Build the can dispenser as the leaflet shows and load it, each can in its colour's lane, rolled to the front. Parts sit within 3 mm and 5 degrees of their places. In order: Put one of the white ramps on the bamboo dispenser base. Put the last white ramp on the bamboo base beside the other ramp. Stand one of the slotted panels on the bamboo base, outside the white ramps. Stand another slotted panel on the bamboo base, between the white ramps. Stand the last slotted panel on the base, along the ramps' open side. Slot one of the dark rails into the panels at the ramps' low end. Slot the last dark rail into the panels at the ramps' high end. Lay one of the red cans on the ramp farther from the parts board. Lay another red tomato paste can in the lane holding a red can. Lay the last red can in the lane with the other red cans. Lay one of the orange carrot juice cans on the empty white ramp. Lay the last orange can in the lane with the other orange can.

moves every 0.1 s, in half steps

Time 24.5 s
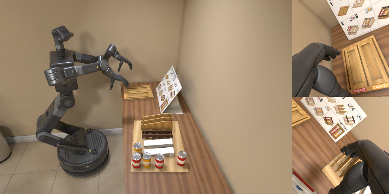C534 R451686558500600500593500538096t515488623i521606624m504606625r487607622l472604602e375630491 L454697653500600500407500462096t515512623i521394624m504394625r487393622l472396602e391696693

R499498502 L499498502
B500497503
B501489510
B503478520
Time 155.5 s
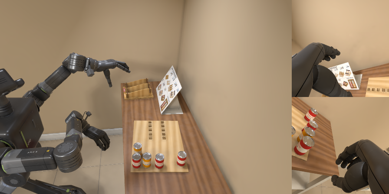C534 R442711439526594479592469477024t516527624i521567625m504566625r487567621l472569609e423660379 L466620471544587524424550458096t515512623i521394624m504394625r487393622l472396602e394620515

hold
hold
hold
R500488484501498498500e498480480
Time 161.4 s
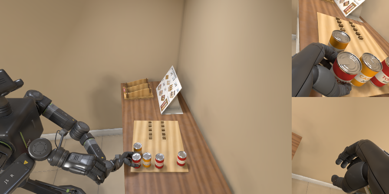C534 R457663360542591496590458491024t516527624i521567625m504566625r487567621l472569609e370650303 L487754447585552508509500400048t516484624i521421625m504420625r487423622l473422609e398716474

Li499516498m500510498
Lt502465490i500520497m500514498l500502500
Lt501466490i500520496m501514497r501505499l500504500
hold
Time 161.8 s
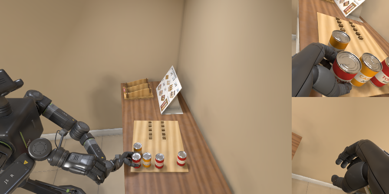C534 R457663360542591496590458491024t516527624i521567625m504566625r487567621l472569609e370650303 L487754447585552508509500400047t516483624i521422625m504421625r488423621l473425609e398716474

Li499519496
hold
L499488502t500467491i499517497m500512498
L499472502e510488511
L499456502t500468491i500516497e516480519
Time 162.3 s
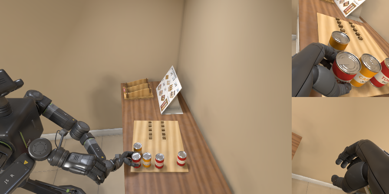C534 R457663360542591496590458491024t516527624i521567625m504566625r487567621l472569609e370650303 L487753447585552508509500400047t515483624i521422625m504421626r488423621l473426609e399716475

L497448501t501470492r500504500e516478519
L497442501t501471492i500515497m500511497e517478518
L499436502t501471493e521470520
L499426502t501472493e524464519
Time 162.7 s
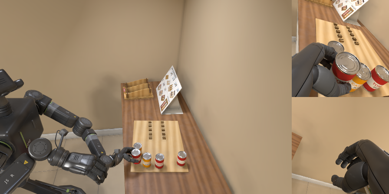C534 R457663361542591496590458491024t516527624i521567625m504566625r487567621l472569609e370650303 L487742447585552508509500400047t515484624i521422625m504421626r487424622l473426609e402711479

L499410502i500514498e524460519
L497402501e525454517
L498404503e527446517
L499416502e523450512
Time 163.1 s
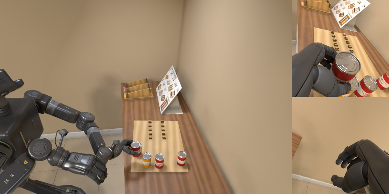C534 R457663361542591496590458491024t516527624i521567625m504566625r487567621l472569609e369650303 L487725447585552508509500400047t515484624i521422625m503421626r487424622l473426609e407702483

L499438502e515466507
L499462502t500471492i499515497e506482501
L499480502e502492497
Le501496498
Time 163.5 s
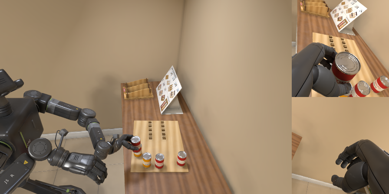C534 R457663360542591496590458491024t516527624i521567625m504566625r487567621l472569609e370650303 L487716447585552508509500400047t515484624i521422625m503421626r487423622l473426609e409698484

Lt501469492i500516497m501512497r501505499
L496498502
hold
B505504498
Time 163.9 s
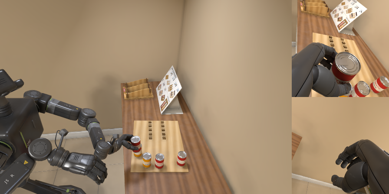C534 R457663360542591496590458491024t516527624i521567625m504566625r487567621l472569609e370650303 L487716447585552508509500400047t515484624i521422625m504421626r488424622l473426609e410698484

B514510496
B525517493
B535523490
B544529487
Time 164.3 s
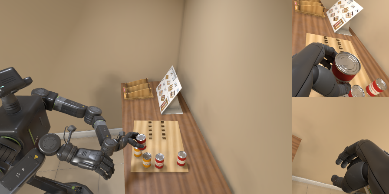C534 R466662366542591495590458488024t516527624i521567625m504566625r487567621l472569609e376649310 L498716452586551506507500400047t515484624i521422625m504421626r488424622l473426609e419698490

B550533486
B553535485
B555537484
B555537483
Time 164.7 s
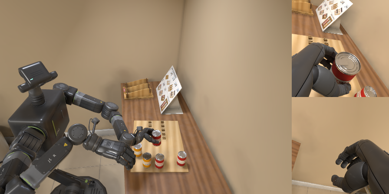C534 R485663377541591493589458484024t516527624i521567625m504566625r487567621l472569609e391650323 L521716461586552502502500400047t515484624i521422625m504421626r488424622l473426609e442698502

B553535484
B549533486
B541528488
B534523490
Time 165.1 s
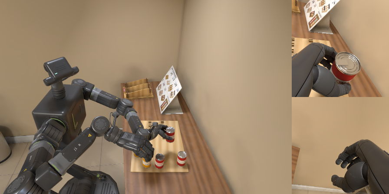C534 R502663385541591491589458481024t516527624i521567625m504566625r487567621l472569609e406650336 L541717468586552498498500400047t515484624i521422625m504421626r488424622l473426609e465698512

B524516493
B514510496
hold
hold
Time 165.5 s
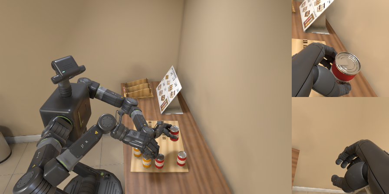C534 R505663387541591491589458480024t516527624i521567625m504566625r487567621l472569609e411650340 L545716469586552497497500400047t515484624i521422625m504421626r488424622l473426609e473698515

hold
hold
hold
hold
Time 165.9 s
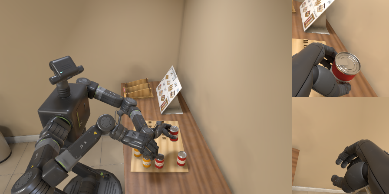C534 R505663387541591491589458480024t516527624i521567625m504566625r487567621l472569609e411650340 L545716469586552498497500400047t515484624i521422625m504421626r488424622l473426609e472698515

hold
Lt502469492r500505499
hold
hold
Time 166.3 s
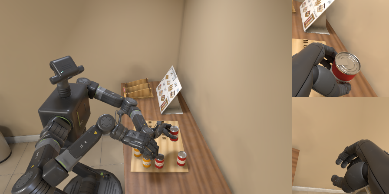C534 R505663387541591491589458480024t516527624i521567625m504566625r487567621l472569609e411650340 L545716469586551498497500400047t515484624i521422625m504421625r487424622l473426609e472698515

hold
L496490514494496499500e505492508
L493484526488492497500e506492520
L492486544480484498500e501506529
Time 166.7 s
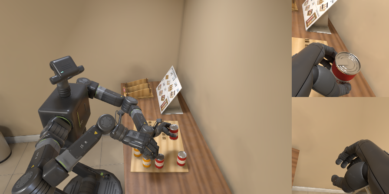C534 R505663387541591491589458480024t516527624i521567625m504566625r487567621l472569609e411650340 L545715472586550498500495400047t515484624i521422625m504421625r487424622l473426609e473697517

L489492557474480496500e488538528
L488498565468476495500e464582513
L486500573466474494500e448602501
L481502589469474497500e439602500
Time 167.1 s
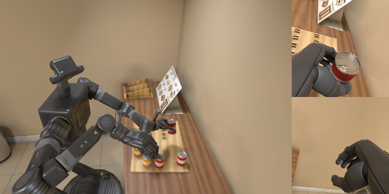C534 R505663387541591491589458480024t516527624i521567625m504566625r487567621l472569609e411650340 L543715485588548501516474405047t515484624i521422625m504421625r487424622l473426609e468709521

L475498607472478500500e442588511
L468496619486488503500e444574527
L462494624499500509500e447564541
L457492621514514515500e451552557
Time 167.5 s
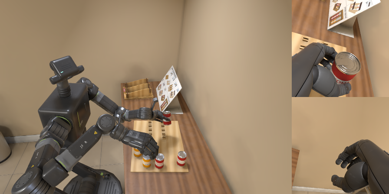C534 R505663387541591491589458480024t516527624i521567625m504566625r487567621l472569609e411650340 L536715508585552502522468408047t515484624i521422625m504421625r487424622l473426609e456725526

L456492619522522518500e458540573
L456490616526524518500e462528587
L456492616527526521500e459524583
L454492615527526521500e451526566
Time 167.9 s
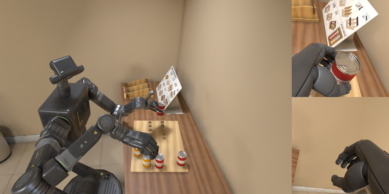C534 R505663387541591491589458480024t516527624i521567625m504566625r487567621l472569609e411650340 L527714530577564498508486401047t515484624i521422625m504421625r487424622l473426609e448732541

L454492615527526521500e445530549
L453492616527526521500e444528543
L455492617527526521500e446516563
L455494617527526521500e446500589
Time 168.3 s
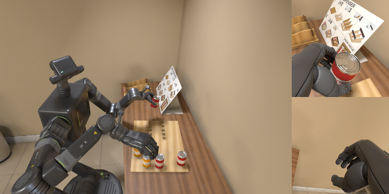C534 R505663387541591491589458480024t516527624i521567625m504566625r487567621l472569609e411650340 L518713552567574497491504400047t515484624i521422625m504421625r487424622l473426609e437737551

L456494619527526521500e441488605
L454494619527524521500e434480605
L456492616527524521500e428474599
L454492615527526521500e421470595
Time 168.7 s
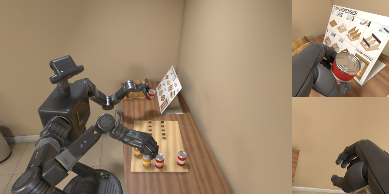C534 R505662387541591491589458480024t516527624i521567625m504566625r487567621l472569609e411650340 L509713575555583501472519406047t515484624i521422625m504421625r487424622l473426609e425733571

L456492616527526521500e417466588
L454492615525526520500e413462578
L455492613525524520500
L455492613527526521500
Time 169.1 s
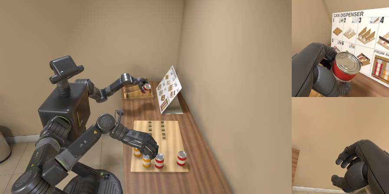C534 R505662387541591491588458480024t516527624i521567625m504566625r487567621l472569609e411650340 L499712598544590507453529417047t515484624i521422625m504421625r487424622l473426609e408726587

L457492614527526521500
L457492614527526521500
L455494613527524521500
L454494615527526521500
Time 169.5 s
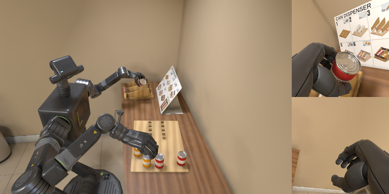C534 R505662387541591491588458480024t516527624i521567625m504566625r487567621l472569609e411650340 L490711621532593516434534433047t516484624i521422625m504421625r487424622l473426609e394720594

L455494613527526521500
L455494613528526519500
L456494611528526519500
L456496611527526521500
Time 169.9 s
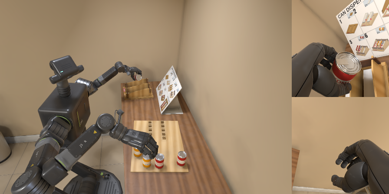C534 R505662388541591491588458480024t516527624i521567625m504566625r487567621l472569609e411650340 L481711643524593528419535452047t516484624i521422625m504421625r487424621l473426609e386714597

L456496611527526521500e478458522
L455504609527524521500
L458516603527524521500
L465546589524522519500
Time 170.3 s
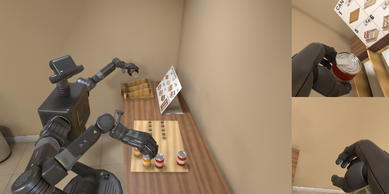C534 R505662388541591491588458480024t516527624i521567625m504566625r487567621l472569609e411650340 L472713665517590540408529472047t516484624i521422625m504421625r487424621l473426609e383707601

L471572571520518514500t500468492i499515498m501512497
L480590544513510510500
L491590523507506504500
L500574504
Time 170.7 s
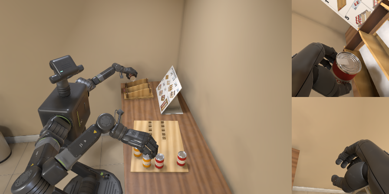C534 R505662388541591491588458480024t516527624i521567625m504566625r487567621l472569609e411650340 L468730674515588545405526481047t516484624i521422626m504421625r487424621l473426609e382709599

L501550498t499469492
L502524497
L502508497
hold
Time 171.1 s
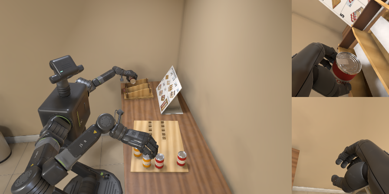C534 R505662388541591491588458480024t516527624i521567625m504566625r487567621l472569609e411650340 L469736674515588545405526481047t515484624i521422626m504421625r487424621l473426609e382711598

hold
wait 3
L503496495
hold
Lt499470492m501511497
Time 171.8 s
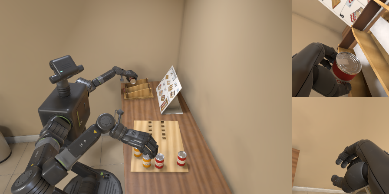C534 R505662388541591491588458480024t516527624i521567625m504566625r487567621l472569609e411650340 L469736673515588545405526481047t515484624i521422626m504421625r487424621l473426609e382711598

hold
hold
L501508498
L501520498501498503500
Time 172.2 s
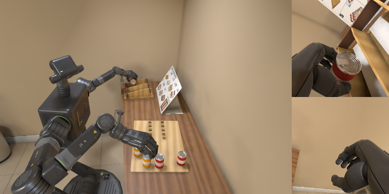C534 R505662388541591491588458480024t516527624i521567625m504566625r487567621l472569609e411650340 L469737674515588545405526481047t515484624i521422626m505421625r487424621l473426609e382712598

L500528500
L502524501
L500520500503500499500
L501518498504500500500
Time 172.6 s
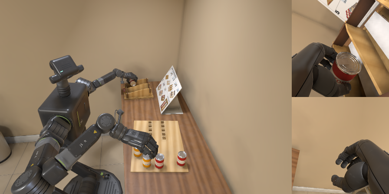C534 R505662388541591491588458480024t516527624i521567625m504566625r487567621l472569609e411650340 L469742674514588546405525481047t515484624i521422626m505421625r487424621l473426609e383713597

L501522494512500500500
L503526490518500501500
L503532488521500504500
L503530490520500502500
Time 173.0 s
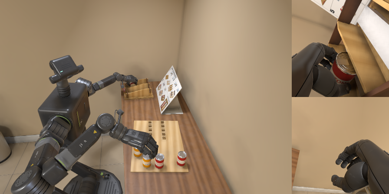C534 R505662388541591491588458480024t516527624i521567625m504566625r487567621l472569609e411650340 L469748673512582556405526483047t515484624i521422626m505421625r487424621l473426609e382717594

L501526494513500501500
L500520496508500502500
L502512497
L502508497502500501500
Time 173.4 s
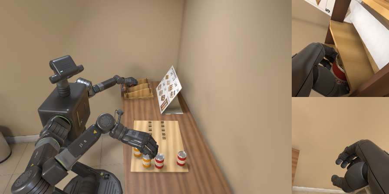C534 R505662388541591491588458480024t516527624i521567625m504566625r487567621l472569609e411650340 L469752673511579560404525485047t515484624i521422626m505421625r487424621l473426609e382720591

hold
hold
hold
L501498498t499484498i500507499m500506499r500502500
Lt500499500i500501500m500501500r500501500
